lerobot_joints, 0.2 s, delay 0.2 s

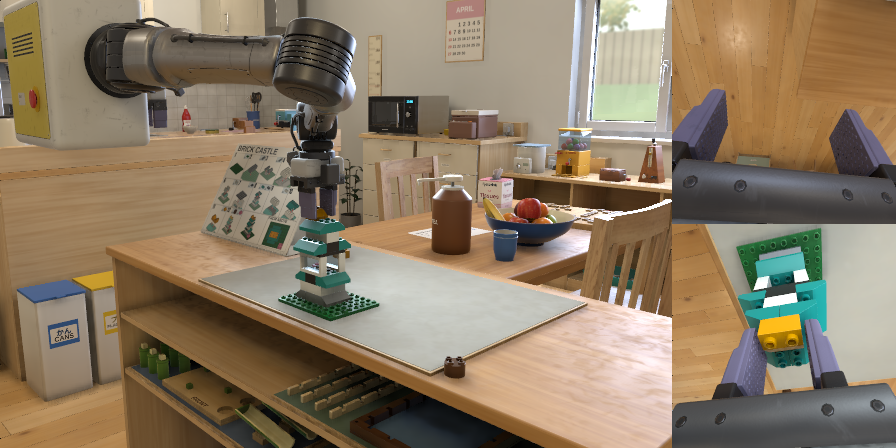R joints 84 78 -106 134 -107 76 -35, 337 -344 191, 0 -1 -100, 100 6 0, 37. L joints -28 86 36 113 90 -98 21, 372 525 334, 0 0 -100, 0 -100 0, 94. Torso joints 578. Base. Camera -397 -1330 413, 61 77 -20, 78 -62 -1
{"right_j1.pos": 83.9, "right_j2.pos": 77.6, "right_j3.pos": -106.0, "right_j4.pos": 133.8, "right_j5.pos": -106.8, "right_j6.pos": 75.6, "right_j7.pos": -34.5, "right_grip.pos": 40, "left_j1.pos": -28.4, "left_j2.pos": 86.4, "left_j3.pos": 36.2, "left_j4.pos": 112.5, "left_j5.pos": 90.0, "left_j6.pos": -98.3, "left_j7.pos": 20.6, "left_grip.pos": 100, "t1.pos": 577.8, "forward.pos": 0.0, "left.pos": 0.0, "turn_left.pos": 0.0}

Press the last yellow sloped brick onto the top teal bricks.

{"right_j1.pos": 84.6, "right_j2.pos": 77.7, "right_j3.pos": -105.4, "right_j4.pos": 134.2, "right_j5.pos": -105.9, "right_j6.pos": 76.5, "right_j7.pos": -34.6, "right_grip.pos": 44, "left_j1.pos": -28.4, "left_j2.pos": 86.4, "left_j3.pos": 36.1, "left_j4.pos": 112.5, "left_j5.pos": 90.0, "left_j6.pos": -98.3, "left_j7.pos": 20.6, "left_grip.pos": 100, "t1.pos": 578.2, "forward.pos": 0.0, "left.pos": 0.0, "turn_left.pos": 0.0}
